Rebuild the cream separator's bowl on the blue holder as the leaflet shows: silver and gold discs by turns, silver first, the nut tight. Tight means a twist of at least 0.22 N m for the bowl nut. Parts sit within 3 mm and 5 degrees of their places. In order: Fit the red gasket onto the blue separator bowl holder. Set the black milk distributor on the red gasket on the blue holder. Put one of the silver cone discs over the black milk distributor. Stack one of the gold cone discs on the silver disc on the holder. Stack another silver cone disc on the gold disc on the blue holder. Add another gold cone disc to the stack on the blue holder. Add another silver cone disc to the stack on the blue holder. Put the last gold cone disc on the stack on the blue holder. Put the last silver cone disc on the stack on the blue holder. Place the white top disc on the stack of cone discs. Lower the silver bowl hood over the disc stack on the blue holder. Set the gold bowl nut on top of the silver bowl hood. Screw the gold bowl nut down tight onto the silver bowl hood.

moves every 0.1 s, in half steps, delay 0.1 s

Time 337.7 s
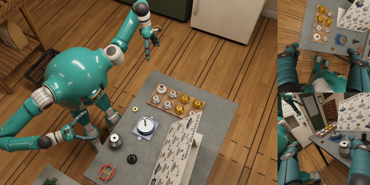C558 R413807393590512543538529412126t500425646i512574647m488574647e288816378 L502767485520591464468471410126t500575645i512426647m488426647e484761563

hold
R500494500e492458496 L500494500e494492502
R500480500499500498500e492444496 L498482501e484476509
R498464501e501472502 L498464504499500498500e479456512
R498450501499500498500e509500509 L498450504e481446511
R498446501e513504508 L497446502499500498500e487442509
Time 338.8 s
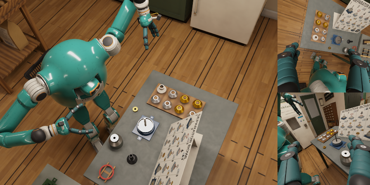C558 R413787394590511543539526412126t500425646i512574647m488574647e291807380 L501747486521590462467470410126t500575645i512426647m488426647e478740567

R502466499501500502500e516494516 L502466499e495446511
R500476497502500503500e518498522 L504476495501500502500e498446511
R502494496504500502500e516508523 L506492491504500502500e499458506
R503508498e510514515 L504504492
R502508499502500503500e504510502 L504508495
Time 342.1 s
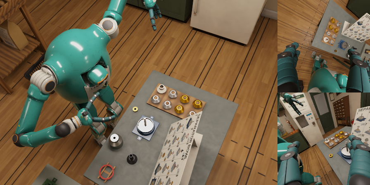C558 R438782407580512559554529421126t500425646i512574647m488574647e325808377 L509741514526591468485472405126t500575645i512426647m488426647e469725592

hold
R500502497t500501500i500499500m500499500
R499506490498504504500t500509500i500491500m500491500
R497514479496510511500t500512500i500488500m500488500
R496524461491516518500t500511500i500489500m500489500
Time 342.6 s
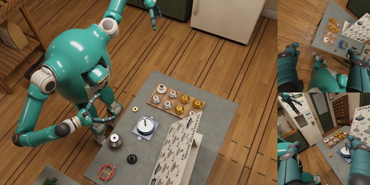C558 R438783406581515557552530420121t500430646i512568647m488568647e324807377 L509741514526591468485472405126t500575645i512426647m488426647e469725592

R494532447490520522500t500508499i500490499m500490499
R495536439488522526500t500507500i500496500m500496500
R495538439488524526500t500506500i500496500m500496500
R495538439488524526500t500498500i500497500m500497500
R495538439486524527500t500508502i500488501m500488501
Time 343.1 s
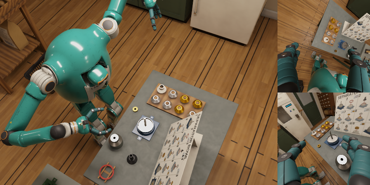C558 R437793391584537538528530409097t500443646i512557647m488557647e317794374 L509741514526591468485472405126t500575645i512426647m488426647e469725592

R496538440488524529500t500501500i500498500m500498500
R496538440489524527500t500511500i500493500m500493500
R498538439488524526500t500498498i500504499m500504499
R498540439488524526500t500498499
R496538440488524526500
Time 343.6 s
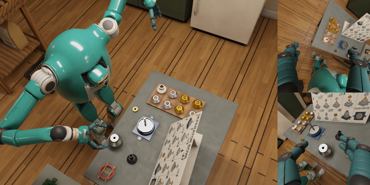C558 R436804374578561515501523403087t500447646i512551647m488551647e316778369 L509741514526591468485472405126t500575645i512426647m488426647e469725592

R495538439486526527500t500498500i500503500m500503500
R497538437486526527500
R498540439488524529500
R496542440489524527500
R496544443488524526500
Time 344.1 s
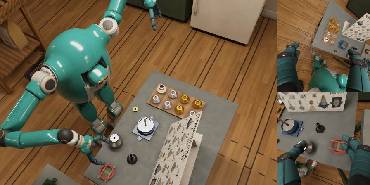C558 R435815356560579491475509404094t500444646i512555647m488555647e324772364 L509741514526591468485472405126t500575645i512426647m488426647e469725592

R497550447486524527500
R500556453489522525500
R500570460493514516500
R497578469
R497564481
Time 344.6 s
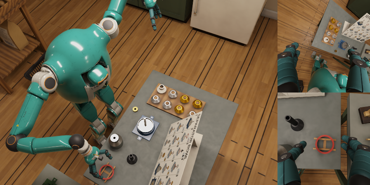C558 R434831343541588475458494409094t500444646i512555647m488555647e335780361 L509741514526591468485472405126t500575645i512426647m488426647e469725592

R498542494
R500522500
R500512500
hold
R500502500
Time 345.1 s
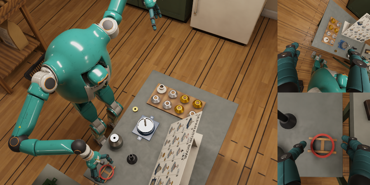C558 R434840342541588475458493409094t500444646i512555647m488555647e335785362 L509741514526591468485471405126t500575645i512426647m488426647e469725592

hold
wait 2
R500516506
R498532510
R498538507
R498530501
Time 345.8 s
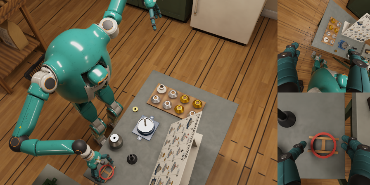C558 R433843343541588475458494409094t500444646i512555647m488555647e335787363 L509741514526591468485472405126t500575645i512426647m488426647e469725592

R498518501
hold
hold
Rt500506500i500496500m500496500
Rt500507500i500489500m500489500
Rt500506500
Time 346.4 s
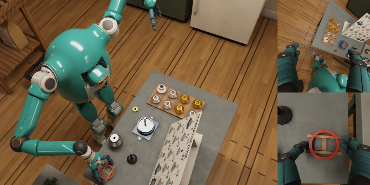C558 R433847343541588475458494409093t500445646i512555647m488555647e335789363 L509741514526591468485472405126t500575645i512426647m488426647e469725592

Rt500502500i500495500m500495500
Ri500497500m500497500
Rt500499500m500498500
hold
Rt500503500i500496500m500496500
R502498499i500496500m500495500
R502486499t500504500i500496500m500495500
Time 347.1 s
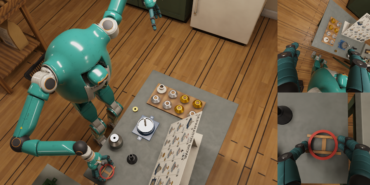C558 R433847343541588475458494409079t500449646i512544647m488546647e335789363 L509741514526591468485472405126t500575645i512426647m488426647e469725592

R500468500t500504500i500497500m500494500
R498444501
R501424504500498500500
R510412512
R523412527500496500500
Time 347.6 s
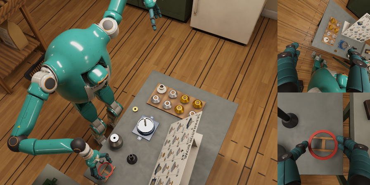C558 R433836343542587475459493409076t500450645i512540647m488545647e334783362 L509741514526591468485472405126t500575645i512426647m488426647e469725592

R543434550
R557458567501496502500
R566476578
R569482581500496500500
R567486582
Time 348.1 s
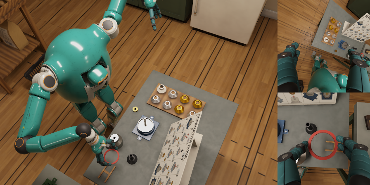C558 R445820357542588476461493408075t500450645i512540647m488545647e348782358 L509741514526591468485472405126t500575645i512426647m488426647e469725592

R567486582500496500500
R567484582
R567486579501498502500e604518517
R567486579503496500500e604514524
R567486582e603508528
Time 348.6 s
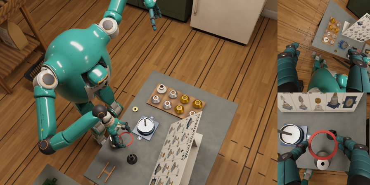C558 R463816379542588477464493407075t500450645i512540647m488545647e375787359 L509741514526591468485472405126t500575645i512426647m488426647e469725592

R567488582500498500500e599502534
R569488581499496498500e597496541
R566494581e589492543
R561508574500498500500e575480536
R544532552500498500500e545490525
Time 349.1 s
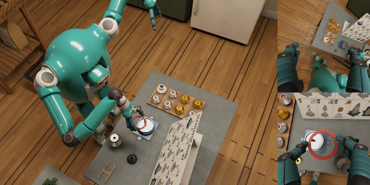C558 R481814401543588479466494406075t500450645i512540647m488545647e402788369 L509741514526591468485472405126t500575645i512426647m488426647e469725592

R522560526
R505576506
R500572500
R499554498
R500536500
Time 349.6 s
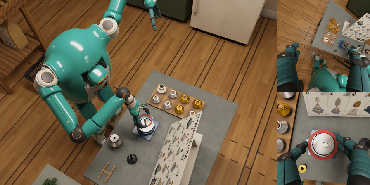C558 R487828408543588479467494406075t500450645i512540647m488545647e406791373 L509741514526591468485472405126t500575645i512426647m488426647e469725592

R500520500
R500512500
hold
hold
hold
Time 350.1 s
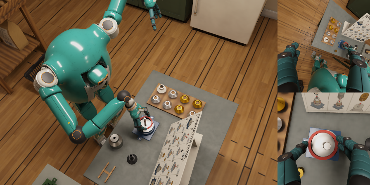C558 R488834408543588479467494406075t500450645i512540647m488545647e405794374 L509741514526591468485472405126t500575645i512426647m488426647e469725592

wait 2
R499506496
R498512491499500498500
R496514493
R497512497
hold
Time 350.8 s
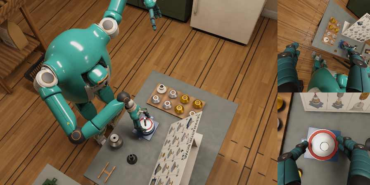C558 R487836407544587479467494406075t500450645i512540647m488545647e403795373 L509741514526591468485472405126t500575645i512426647m488426647e469725592

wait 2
Rt500502500m500497500
R500498500t500499500m500499500
Rt500498500i500502500m500502500
R502494499t500497500i500503500m500503500
R500476500t500496500i500505500m500504500
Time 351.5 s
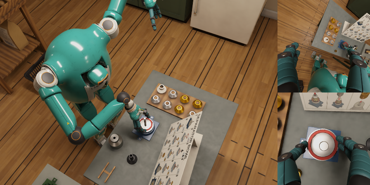C558 R487836407544587479467494406078t500448645i512540647m488546647e403795373 L509741514526591468485472405126t500575645i512426647m488426647e469725592

R500452500t500495500i500511500m500507500
R499428498t500498500i500511500
R498412491m500504500
R484422466500498500500t500502500e488462476
R473444437497494500500e458472462
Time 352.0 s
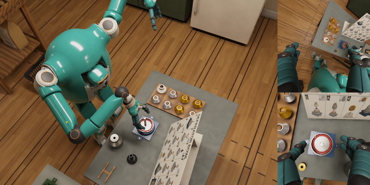C558 R487819406545587479468493406091t500445645i512552647m488553647e406788371 L509741514526591468485471405126t500575645i512426647m488426647e469725592

R463476416496492501500t500501500e435482458
R461498407494490502500
R460510403493488501500
R460512403493488501500
R459516406494490502500
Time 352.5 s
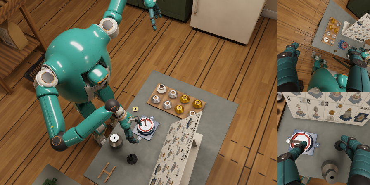C558 R477816382546586478476488404090t500446645i512553647m488553647e388783361 L509741514526591468485471405126t500575645i512426647m488426647e469725592

R462522409494490502500
R467534423493490501500
R474546438494492500500
R486544465497494500500
R494530487
